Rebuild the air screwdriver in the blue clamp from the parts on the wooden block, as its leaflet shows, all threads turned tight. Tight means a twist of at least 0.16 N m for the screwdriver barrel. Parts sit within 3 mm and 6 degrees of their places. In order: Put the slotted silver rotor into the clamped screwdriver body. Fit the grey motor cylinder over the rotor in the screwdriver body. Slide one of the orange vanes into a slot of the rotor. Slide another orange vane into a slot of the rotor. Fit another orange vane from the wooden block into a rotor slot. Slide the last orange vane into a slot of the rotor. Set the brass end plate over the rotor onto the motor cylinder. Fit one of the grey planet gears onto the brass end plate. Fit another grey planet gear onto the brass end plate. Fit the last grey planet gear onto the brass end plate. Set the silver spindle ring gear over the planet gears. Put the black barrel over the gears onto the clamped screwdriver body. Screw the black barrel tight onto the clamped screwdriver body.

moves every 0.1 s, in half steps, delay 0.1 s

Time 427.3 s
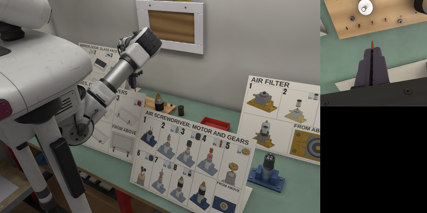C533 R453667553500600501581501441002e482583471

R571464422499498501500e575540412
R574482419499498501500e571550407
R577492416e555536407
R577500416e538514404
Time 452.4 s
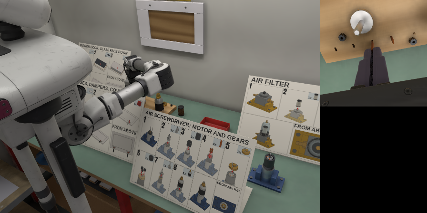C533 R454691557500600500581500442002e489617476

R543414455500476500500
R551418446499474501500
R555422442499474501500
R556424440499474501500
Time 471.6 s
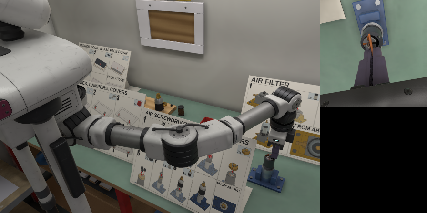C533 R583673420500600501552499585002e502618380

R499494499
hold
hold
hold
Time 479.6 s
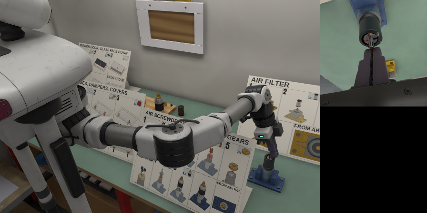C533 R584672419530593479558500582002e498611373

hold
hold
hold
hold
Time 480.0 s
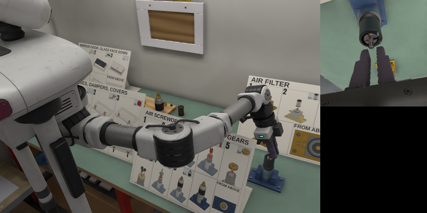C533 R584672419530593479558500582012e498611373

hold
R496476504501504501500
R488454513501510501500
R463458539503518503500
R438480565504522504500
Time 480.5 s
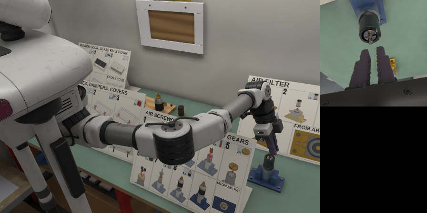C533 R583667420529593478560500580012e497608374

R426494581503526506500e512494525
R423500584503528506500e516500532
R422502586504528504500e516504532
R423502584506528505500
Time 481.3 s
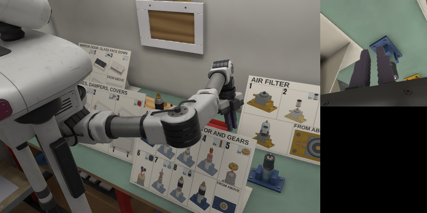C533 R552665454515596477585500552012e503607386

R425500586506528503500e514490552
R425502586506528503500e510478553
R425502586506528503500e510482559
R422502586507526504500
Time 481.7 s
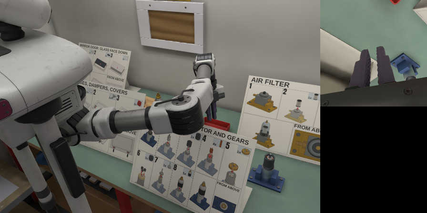C533 R536665472508597478594500534012e506604398

R423500587509526503500
R423500587507528501500
R423500587507528501500
R425502586507528501500
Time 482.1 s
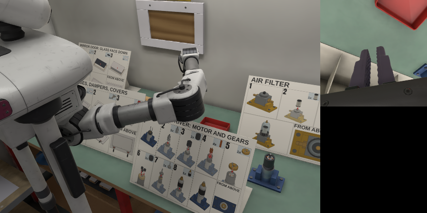C533 R520665490503598482599500515012e508604411

R425502586507526501500
R426500587506526500500
R425500588507528498500
R423502587507528498500
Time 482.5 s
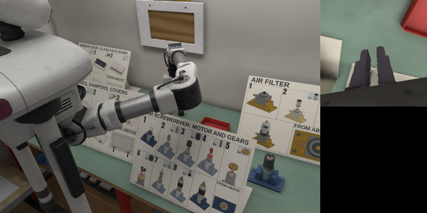C533 R504665508499599486600500495012e508604426

R425502586507526498500
R426502587507526498500
R426502587507528498500
R426504587507528498500
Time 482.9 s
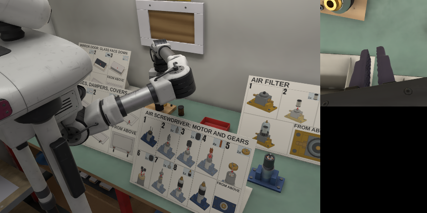C533 R488666526498600491597500476012e505604443

R426508587507526498500
R427512585507526498500
R431526578507526496500e464518573
R440540570507526496500
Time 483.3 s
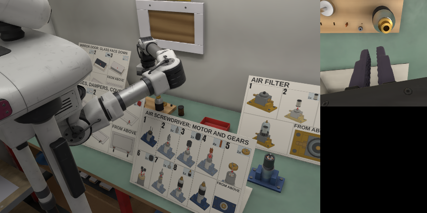C533 R472667544498600496590500457012e498605460

R459550546506520497500
R481548526504514498500
R495532509503508500500
hold
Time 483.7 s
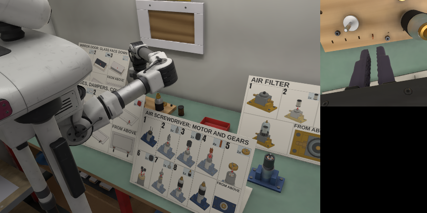C533 R463676555500600499583500444012e493610470

hold
hold
R500516500
R500534500500502500500
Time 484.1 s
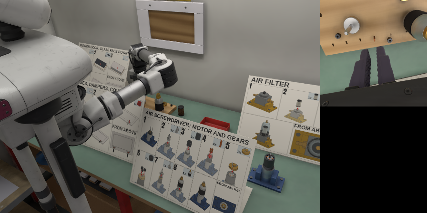C533 R463678555500600500582500443012e493611470

R500550500
R500552500501504499500
R500554500
R500552500
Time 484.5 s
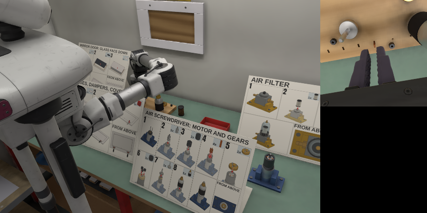C533 R463687555500600500581500441012e493615471

R500546500500502500500
R500536500
R500522500
hold
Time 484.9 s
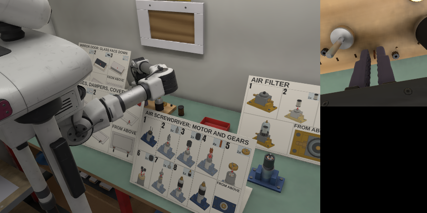C533 R463696555500600500580500440012e492620472

hold
hold
R500500500500500500488
hold
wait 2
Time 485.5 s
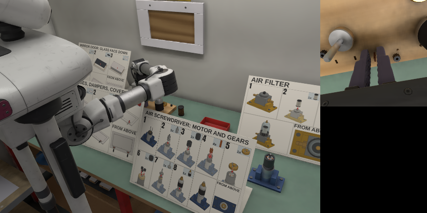C533 R463697555500600501580500440011e492620472

hold
hold
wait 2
R500478500
R503452497
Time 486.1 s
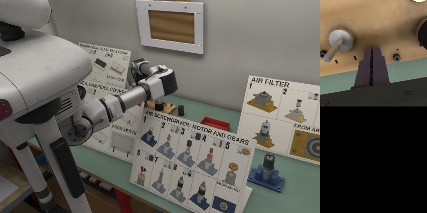C533 R463697555500600501580500440002e492620472

R514426485
R527414471
R540408458
R547410448
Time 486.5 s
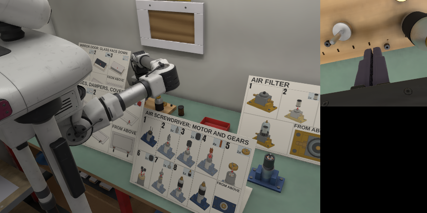C533 R466684553500600501580500440002e495613467

R551414443
R555420439
R560428436
R566440430
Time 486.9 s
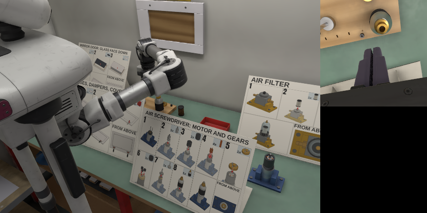C533 R476666541500600501580500440002e501603453

R570464423
R574488419499498501500e523502409
R578502414e520510409
R578504414e514508409
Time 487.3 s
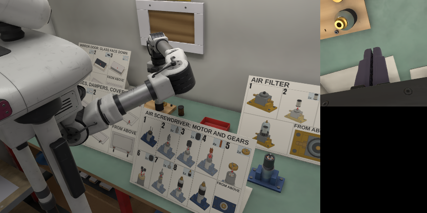C533 R491657525500600501581500441002e505599435

R577502416e509506409
R577502416
R580502416
R580502416
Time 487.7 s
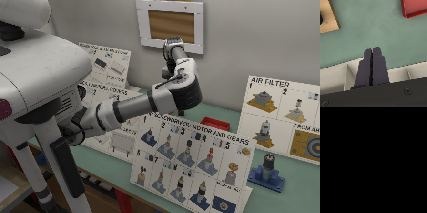C533 R507658507500600501581500441002e508601416

R577502416
R577502416
R578504414500498500500
R578504414
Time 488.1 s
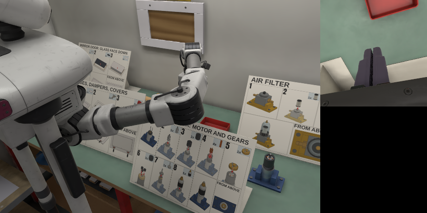C533 R524658489500600501581500441002e506602400

R578502414
R578502417
R578502417
R580502416
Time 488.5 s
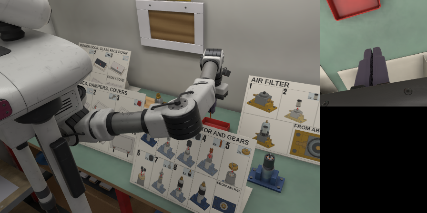C533 R540659471500600501581501442002e503604389

R578502414
R578504414
R578504414499498499500
R580502416
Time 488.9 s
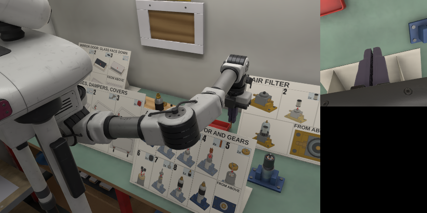C533 R557659454500600501581501442002e501606382

R578502417
R578502417
R577510419500500497500
R569518427
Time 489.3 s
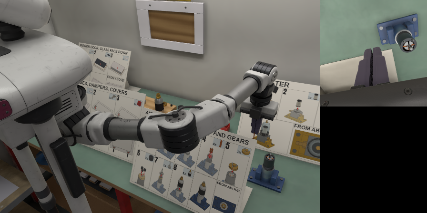C533 R573660436500600500582501442002e501607381

R545534452
R519542480
R506532497
hold
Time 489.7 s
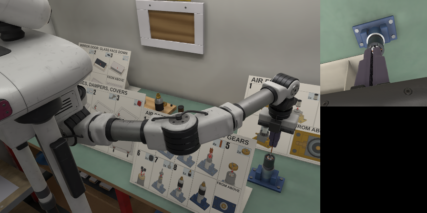C533 R583666425500600500582500442002e503611383

hold
hold
R499502499500498500500
R497504497
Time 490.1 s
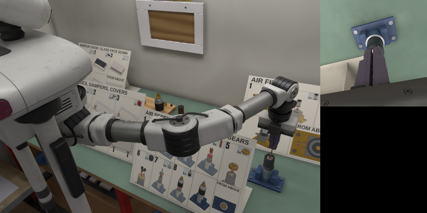C533 R583668425501600500582500443002e503612383

R497504497
hold
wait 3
R500502500
R500506500
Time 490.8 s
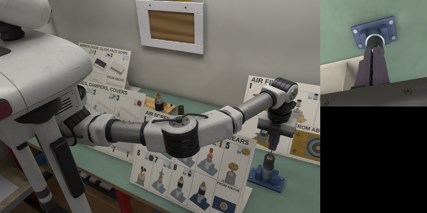C533 R583668425501600500582500443002e502612382

R500510500
R500512500
R500510500
R500510500
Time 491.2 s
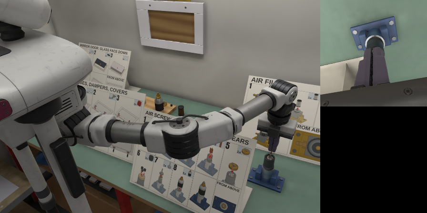C533 R583670425501600500582500443002e502613382

R500510500
R500512500
R500512500
R500512500
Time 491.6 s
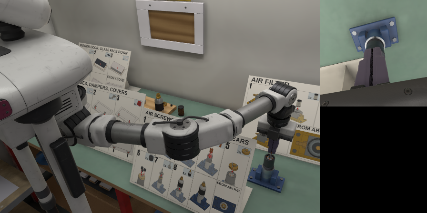C533 R583673425501600500582500443002e502614382

R500510500
hold
R500502500
hold
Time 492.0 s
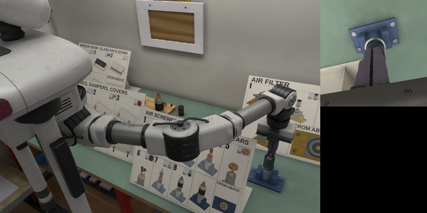C533 R583674425501600500582500443002e503615382

hold
R500500500500500500510
hold
hold
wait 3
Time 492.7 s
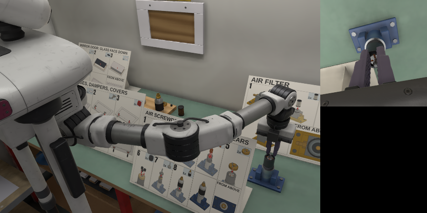C533 R583674425501600500582500443012e502615382

hold
hold
hold
R499476501500494500500
R495454509500486500534
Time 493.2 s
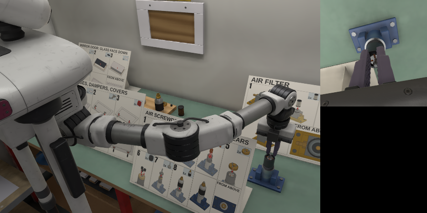C533 R583674425501600500582500443012e502615382

R480452530500476500500
R462472552500466500500
R454488566500462500500
R451498569500460503500
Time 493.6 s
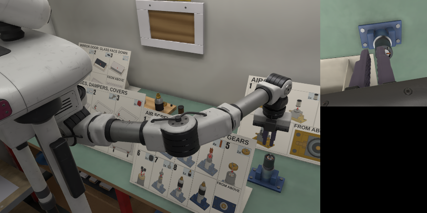C533 R579666430501600500590499457012e502611382

R450500571500460503500
R450502571501462501500
R450502571500462500500
R450502571500462500500e507508515
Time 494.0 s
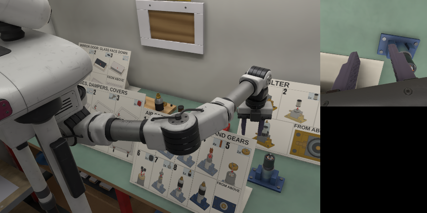C533 R568666445500600500599500485046e502610383

R451502572500462500500
R450502571501462501500
R450500571501460501500
R450500571500460500500
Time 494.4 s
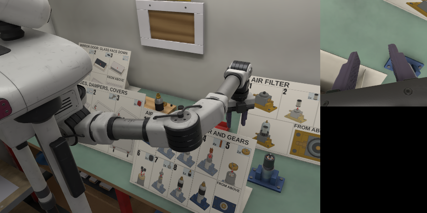C533 R558666460500600500599500512046e504611387

R451502572500462500500
R452502571500462500500
R450502571500462503500
R450500571499462501500
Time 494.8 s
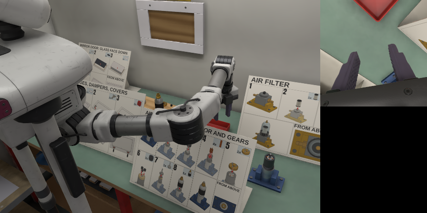C533 R547667475500600500592499540046e506611394

R450502571500462500500
R451502569500462500500
R451502569501462501500
R450500571501460501500
